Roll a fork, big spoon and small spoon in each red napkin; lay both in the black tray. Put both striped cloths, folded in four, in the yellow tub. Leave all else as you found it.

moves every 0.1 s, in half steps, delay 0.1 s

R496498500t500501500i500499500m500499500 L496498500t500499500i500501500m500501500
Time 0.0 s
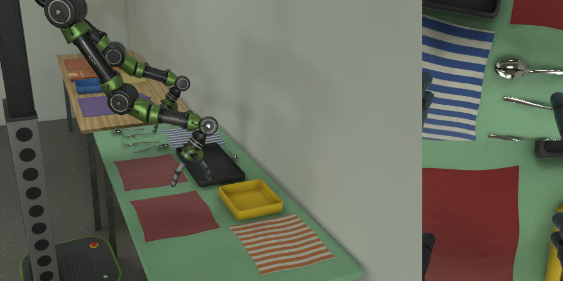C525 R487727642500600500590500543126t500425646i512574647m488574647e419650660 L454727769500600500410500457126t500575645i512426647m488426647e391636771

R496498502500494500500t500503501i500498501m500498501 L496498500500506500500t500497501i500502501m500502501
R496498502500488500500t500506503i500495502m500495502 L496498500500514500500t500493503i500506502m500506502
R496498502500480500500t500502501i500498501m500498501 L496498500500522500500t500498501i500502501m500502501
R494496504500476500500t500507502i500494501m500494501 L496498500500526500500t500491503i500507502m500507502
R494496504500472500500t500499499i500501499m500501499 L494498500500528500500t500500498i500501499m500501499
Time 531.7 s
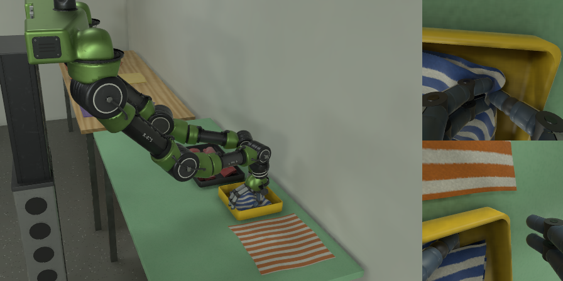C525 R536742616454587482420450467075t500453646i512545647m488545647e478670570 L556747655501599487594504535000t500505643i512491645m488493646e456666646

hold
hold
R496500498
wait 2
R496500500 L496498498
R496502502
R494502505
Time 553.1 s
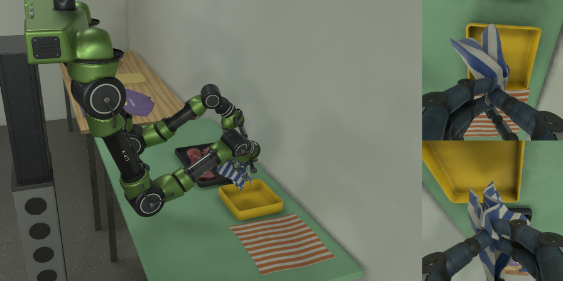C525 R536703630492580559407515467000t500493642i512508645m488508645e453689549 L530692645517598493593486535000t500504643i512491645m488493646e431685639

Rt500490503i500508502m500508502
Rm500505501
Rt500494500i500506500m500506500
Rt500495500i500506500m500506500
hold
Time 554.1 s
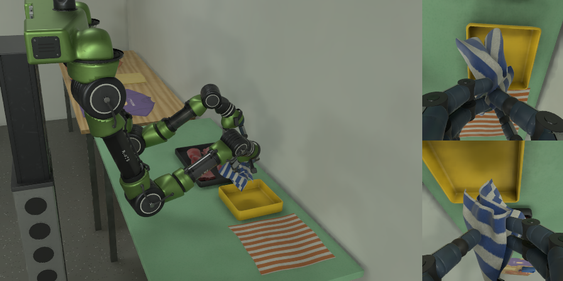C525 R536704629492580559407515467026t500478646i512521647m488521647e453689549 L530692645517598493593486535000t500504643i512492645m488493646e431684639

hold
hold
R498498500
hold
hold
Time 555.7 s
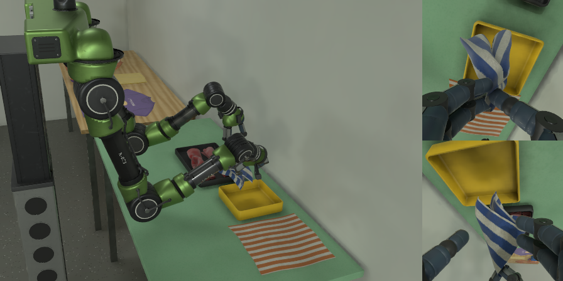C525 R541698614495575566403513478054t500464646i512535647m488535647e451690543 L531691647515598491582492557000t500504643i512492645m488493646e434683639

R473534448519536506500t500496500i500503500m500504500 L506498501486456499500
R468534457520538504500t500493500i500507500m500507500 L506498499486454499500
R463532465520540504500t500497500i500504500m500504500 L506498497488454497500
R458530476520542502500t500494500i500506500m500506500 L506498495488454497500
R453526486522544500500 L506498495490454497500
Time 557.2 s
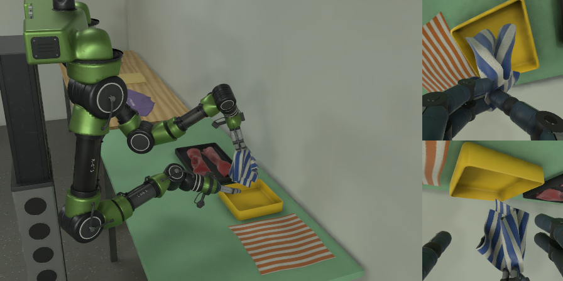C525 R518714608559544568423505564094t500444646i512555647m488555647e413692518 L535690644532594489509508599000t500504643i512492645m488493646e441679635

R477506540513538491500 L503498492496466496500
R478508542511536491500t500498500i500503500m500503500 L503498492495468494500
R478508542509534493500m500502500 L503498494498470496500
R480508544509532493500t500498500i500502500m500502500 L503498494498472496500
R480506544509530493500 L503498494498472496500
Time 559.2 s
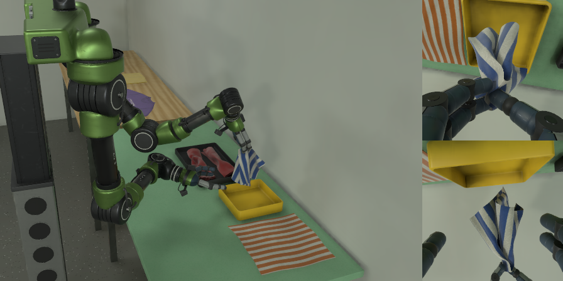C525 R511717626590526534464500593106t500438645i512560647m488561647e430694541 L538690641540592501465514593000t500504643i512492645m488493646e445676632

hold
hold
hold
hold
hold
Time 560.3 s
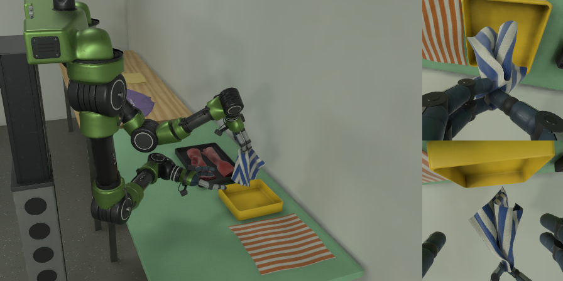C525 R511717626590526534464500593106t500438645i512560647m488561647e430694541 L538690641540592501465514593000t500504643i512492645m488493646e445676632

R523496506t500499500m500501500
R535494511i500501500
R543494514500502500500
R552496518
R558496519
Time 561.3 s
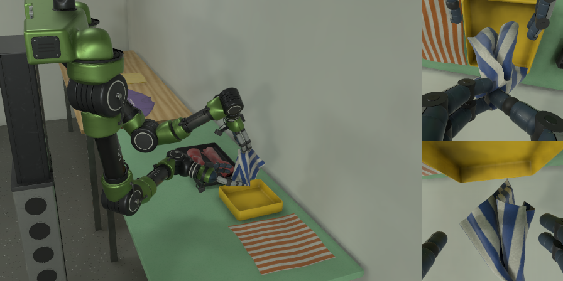C525 R529716632590526534465500594102t500440646i512560647m488559647e436692551 L538690641540592501465514593000t500504643i512492645m488493646e445676632

R538500517t500509501i500493501m500493501
R525500510t500502500i500499500m500498500
Rt500507500i500494500m500494500
Rt500496499i500501499m500502499
hold
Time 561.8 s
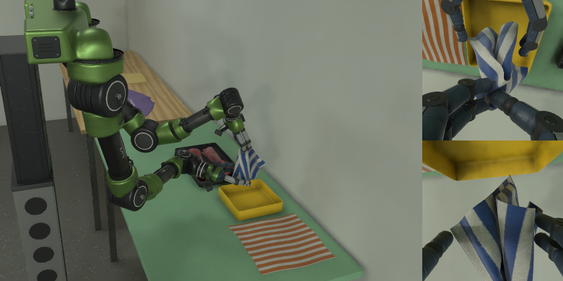C525 R536717635590526534465500594089t500447646i512554647m488554647e439691556 L538690641540592501465514593000t500504643i512492645m488493646e445676632

Rm500503500
Ri500502500
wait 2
R500498500500494500500
R502498498500488500500t500499500i500501500m500501500
R506498497500484500500
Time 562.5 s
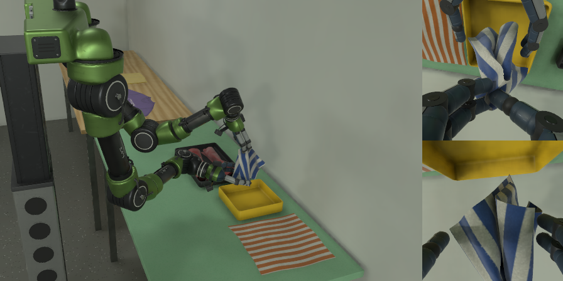C525 R536717635590526535464500593098t500442645i512557647m488557647e439691556 L538690641540592501465514593000t500504643i512492645m488493646e445676632

R506498495500482500500
R506498495502482498500
R506496495502480498500
R506498495500480500500
R504496498500480500500
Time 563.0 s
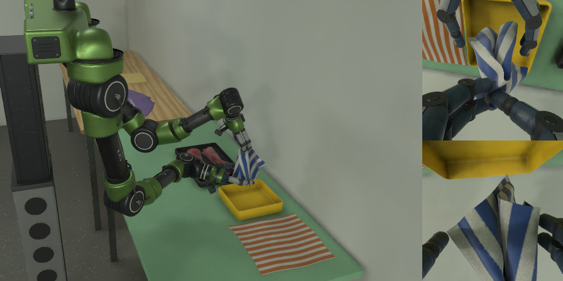C525 R537717634585526546453500588099t500441645i512557647m488558647e438692551 L538690641540592501465514593000t500504643i512492645m488493646e445676632

R502496498500482500500
R502498498500484498500
R502498500502486498500
R502498500500488500500t500504500i500496500m500496500
R500498500t500503500i500498500m500498500
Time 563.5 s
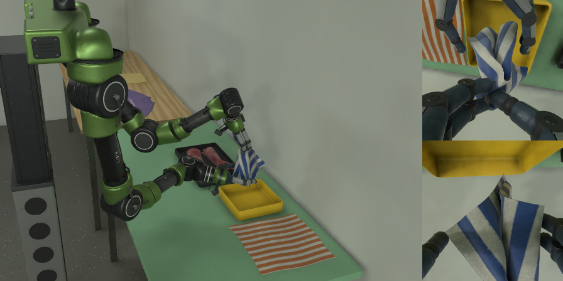C525 R538716634579526555443500582099t500441645i512557647m488557647e436693547 L538690641540592501465514593000t500504643i512492645m488493646e445676632

R496498502500496500500t500508501i500494501m500494501
R492498505t500506500i500494500m500494500
R491498507t500511500i500489500m500489500
R491498507t500511500i500489500m500489500
R491498507500502500500t500511500i500489500m500489500
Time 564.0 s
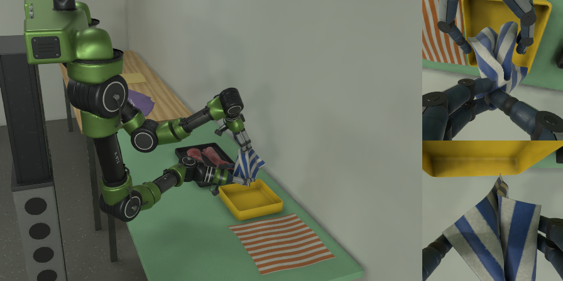C525 R537716635578526557441500581077t500453646i512547647m488547647e436693546 L538690641540592501465514593000t500504643i512492645m488493646e445676632

R490500503t500510500i500489500m500489500
R490500503500504500500t500504499i500497499m500497499
R488500501500506500500t500511498i500491499m500491499
R488498501500506500500t500518496i500487498m500487498
R488498499500506500500t500517496i500486498m500486498
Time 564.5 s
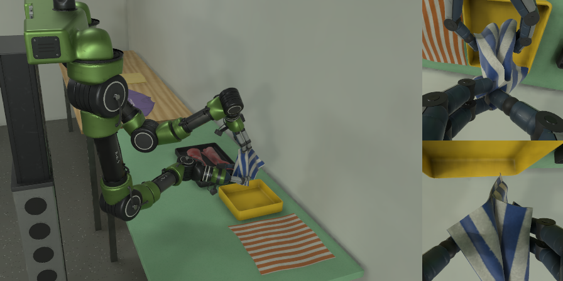C525 R536716636579526555443500582049t500468645i512534646m488534646e436693547 L538690641540592501465514593000t500504643i512492645m488493646e445676632

R488498499500506500500t500514497i500487498m500487498
R490500499500506500500t500509499i500490499m500490499
R490500499500506500500t500503501i500495500m500495500
R490500497500506500500t500499502
R490498497500506500500t500498502i500500501m500500501
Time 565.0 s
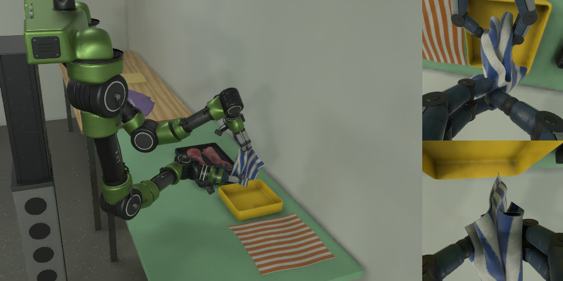C525 R534716636581526552446500584016t500485642i512518644m488518644e436693547 L538690641540592501465514593000t500504643i512492645m488493646e445676632

Rt500498502i500501501m500501501
Rt500498501i500501501m500501501
Rt500498501
Ri500501501m500501501
hold
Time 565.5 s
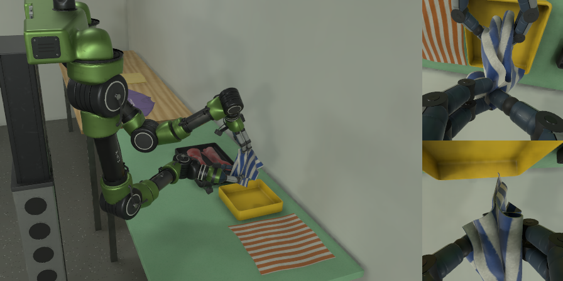C525 R533716635582526550448500585022t500481645i512520646m488520646e435693548 L538690641540592501465514593000t500504643i512492645m488493646e445676632

Rt500499501
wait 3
R494498499
R492498497502502498500t500499500
R488496495502504496500t500497500i500503500m500502500
R485496493i500502500
R481496494502504496500t500497500
R479496494502504496500t500501500m500500501
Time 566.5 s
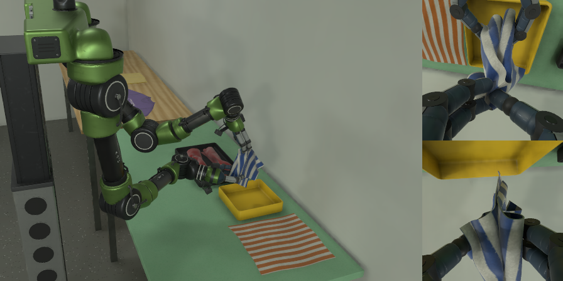C525 R532716635584524549449500586026t500478645i512522646m488521646e435693547 L538690641540592501465514593000t500504643i512492645m488493646e445676632

R479496494504506496500t500505499i500497500m500497500
R483494493t500509497i500494498m500493498
R486494495502504496500t500513495i500490497m500489496
R488496495502504496500t500511496i500491497m500491497
R490498497t500505499i500495499m500496499
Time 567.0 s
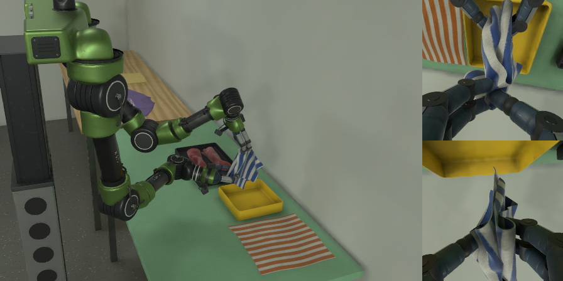C525 R529715634586522547452500588013t500486643i512516645m488515645e434693546 L538690641540592501465514593000t500504643i512492645m488493646e445676632

Rt500499502i500500501m500500501
Rt500496503m500502502
hold
Ri500501501m500501501
Rt500498501i500501501
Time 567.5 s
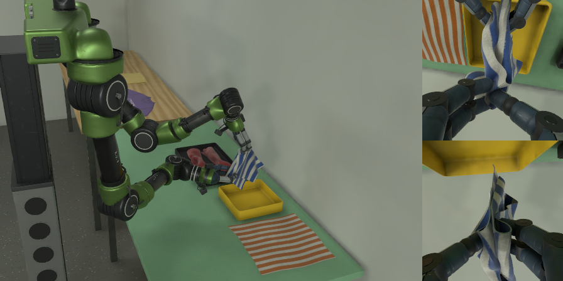C525 R528715633586520546453500588008t500488644i512513645m488513645e434693546 L538690641540592501465514593000t500504643i512492645m488493646e445676632

Ri500501501m500501500
Rt500498501i500501501
Rm500501501
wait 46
Rt500501500i500499500m500499500
Rt500506498i500495498m500495498
Rt500512495i500491496m500490496
Rt500514494i500489496m500489496
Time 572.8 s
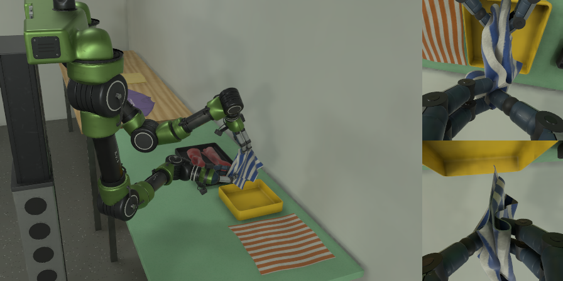C525 R528715633586520546453500588006t500489644i512512645m488512646e434693546 L538690641540592501465514593000t500504643i512492645m488493646e445676632

Rm500491497
hold
Rt500509496i500492497
hold
hold
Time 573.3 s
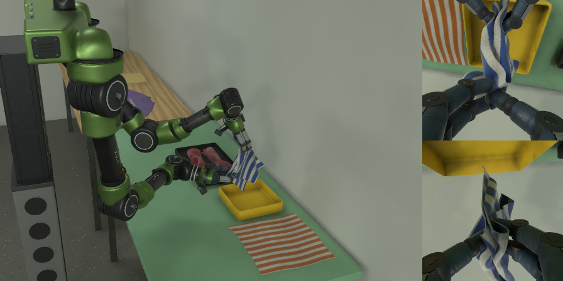C525 R528715633586520546453500588000t500493643i512509644m488508645e434693546 L538690641540592501465514593000t500504643i512492645m488493646e445676632

hold
hold
hold
hold
hold
hold
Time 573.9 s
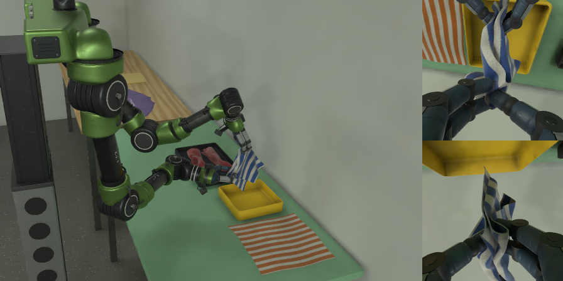C525 R528715633586520546453500588000t500493643i512509644m488509645e434693546 L538690641540592501465514593000t500504643i512492645m488493646e445676632

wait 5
R502498500494500497500 L498500502498500500500
R504498498488500495500 L496500504496500498500
R508496497481500492500 L497502508492502497500
R508496497479500492500 L497502510492502497500
R510496497477500492500 L497502510490502497500
R510496497477498492500 L497502510490502497500
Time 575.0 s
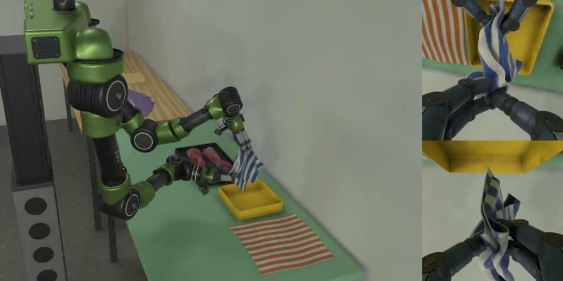C525 R529715633587521544453510588000t500493642i512509644m488508645e434693547 L538691642541591497466518592000t500504643i512492645m488493646e444676633

R510496497475498492500 L499502508490504497500i500508497
R510496497473498494500 L499502510490504497500
R512496497473500494500 L499504510490504497500
R512496497471500494500 L499504510488504497500
R514494495471500494500 L499504510488504497500
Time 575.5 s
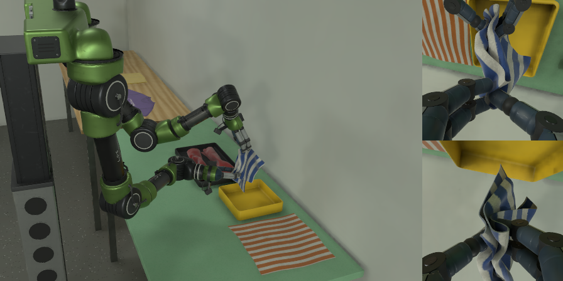C525 R532715632588525541453527584000t500493642i512509644m488508645e435693548 L538692644542590490469525592000t500504643i512492645m488493646e443677635

R514492495469500495500m500493497 L499504510488504497500
R514492495470500497500t500509496 L499504510488504497500
R514492495468502497500 L499504510488504497500
R516492495464502497500 L499504512486504497500
R518490494462502499500 L501506512486504495500
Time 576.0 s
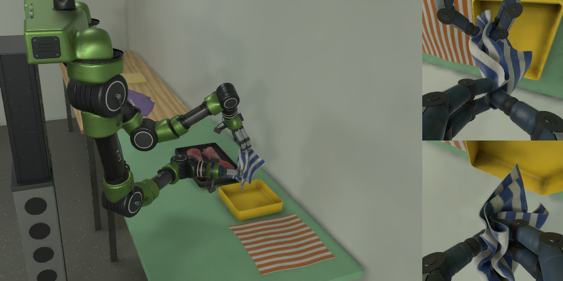C525 R535714631588531535454545576000t500493642i512509644m488508645e436692550 L538693646543588481472533590000t500504643i512492645m488493646e443678638

R520488494456502502500 L501506512486504495500
R520486494454504502500 L501506512486506495500
R520484494450504502500 L503506512486506495500
R519484492450506502500 L503506512484506495500
R521482492452506502500 L503506512484506497500
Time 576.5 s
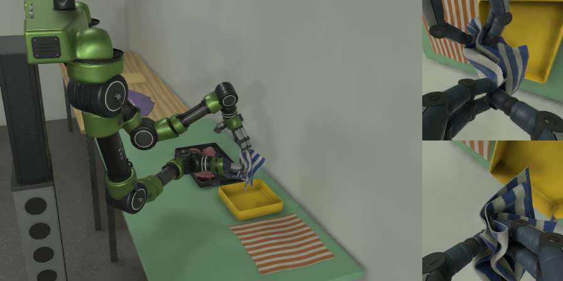C525 R539712630589541522455566560000t500493642i512509644m488508645e439691553 L539694648545584471476543587000t500504643i512492645m488493646e441678642

R521482492456504504500 L503506512484506497500
R520482494462502505500 L505506510486506497500
R516482495470498505500 L505506510488504497500
R514484495476494506500 L503506508488504497500
R512484495483490508500 L503506506490504499500
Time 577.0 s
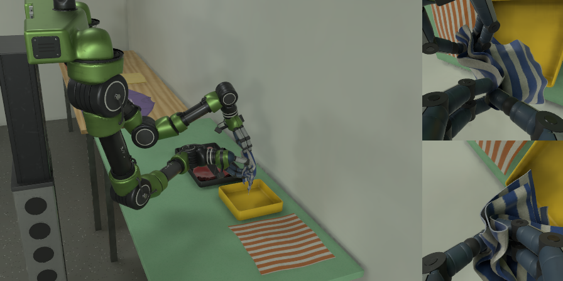C525 R543709629587548508453578541000t500493642i512509644m488508645e442690557 L540696650545580461480552583000t500504643i512492645m488493646e441678645

R512484495485488509500 L503504506490504499500
R512484495487486509500 L503504506490504499500
R512484495487484509500 L503504506490504499500
R512484495489482507500 L503504506492504499500
R510484495489482507500 L503504506492504499500
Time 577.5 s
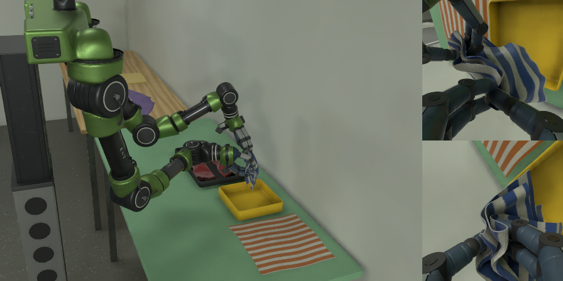C525 R546706628583555510445579528000t500493642i512509644m488508645e442690556 L541697651544577454482558579000t500504643i512492645m488493646e441678647

R510484495491480507500 L503504506492504499500
R508484497491478507500 L503504506492502499500
R508486495491478507500 L500504504494502499500
R506486495491476507500 L500502504494502499500
R506486497493476507500 L500502504494502501500
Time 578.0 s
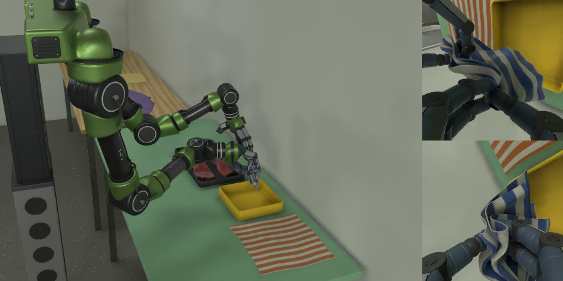C525 R548704628578560517438577514000t500493642i512509644m488508645e441691552 L542698653544574449484562577000t500504643i512492645m488493646e442677649

R506486497493476507500i500492497 L500502504494502501500
R506488497493476509500 L502502502496502500500
R506488495495476508500t500509496 L500502502496502500500
R504488496495476508500m500492497 L500500502
R504488496495476508500 L500500502498502498500
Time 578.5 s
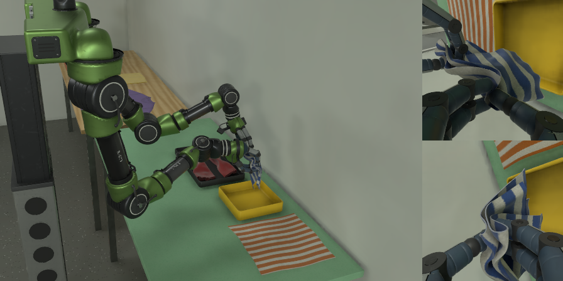C525 R549702628571565526433574500000t500494642i512509645m488508645e441692549 L543699653543572446485565575000t500504643i512492645m488493646e442677650

R502488498495476508500 L500500500498502498500
R502488498495474508500i500491497 L500500500
R502488498495474508500 L500500500498502500500
R502488498495476508500 L500500502
R502488498497476508500 L500500502498500500500
